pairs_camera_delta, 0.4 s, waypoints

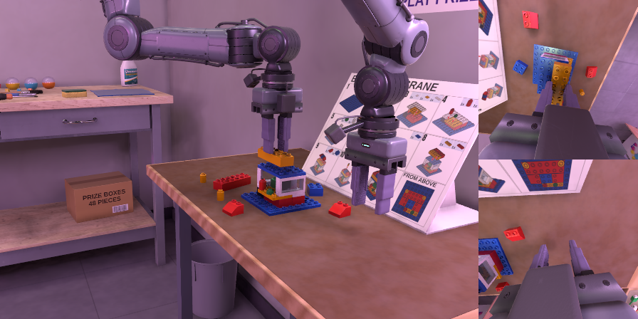R 236 77 786, -1 97 25, 55 21 -81, 43. L 77 -28 925, -1 97 25, -90 10 -43, 24. Base. Camera 332, 1 -97 -25

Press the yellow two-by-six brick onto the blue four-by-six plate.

R: position x=+0 y=+0 z=+0 | L: position x=+1 y=+15 z=+5 rotation rx=+0.0 ry=-0.5 rz=-0.1 grip=-8
